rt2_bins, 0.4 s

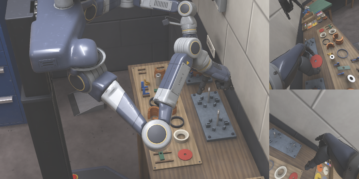R 524 -191 262, 0 0 -100, 100 0 0, 72, tips 15 -12 123, 16 105 124, 6 44 74, -10 40 66, -22 39 59. L 487 110 148, -16 -2 -99, -16 99 0, 33, tips 15 -13 124, 15 -77 125, 6 -45 63, -10 -42 56, -22 -42 50. Base. Camera 112 -1357 1299, 8 76 -64, 99 -14 -5

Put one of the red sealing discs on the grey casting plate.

0 128 128 128 128 128 128 65 128 128 128 128 128 128 128 128 128 128 128 128 128 128 128 177 71 108 128 127 126 207 128 128 128 128 128 128 128 128 128 128 128 128 128 128 128 128 128 128
